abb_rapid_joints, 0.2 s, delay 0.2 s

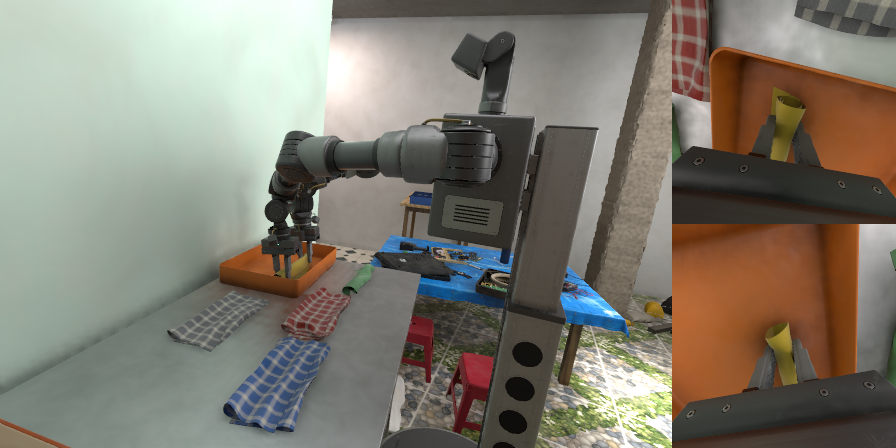R joints 87 -4 -127 45 -66 29 45, 605 -107 36, -15 -2 -99, -98 -15 15, 24. L joints 87 -1 -120 57 -66 21 70, 576 77 37, -14 -2 -99, 98 15 -14, 24. Torso joints 745. Base. Camera -19 984 452, 41 -88 -21, -89 -44 8
T_ROB_R: MoveAbsJ [86.6,-4.5,-127.1,44.9,-66.3,28.8,45.2], vmax, fine, tool0;
T_ROB_R: g_MoveTo 24.1;
T_ROB_L: MoveAbsJ [87.1,-1.0,-119.9,57.1,-65.6,20.8,69.7], vmax, fine, tool0;
T_ROB_L: g_MoveTo 23.9;
Set_torso [744.5];
Set_base [0.0,0.0,0.0];

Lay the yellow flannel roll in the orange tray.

T_ROB_R: MoveAbsJ [86.3,-2.3,-124.6,48.4,-63.2,22.2,47.3], vmax, fine, tool0;
T_ROB_R: g_MoveTo 21.5;
T_ROB_L: MoveAbsJ [86.6,-0.5,-119.9,58.2,-63.6,16.1,70.8], vmax, fine, tool0;
T_ROB_L: g_MoveTo 21.7;
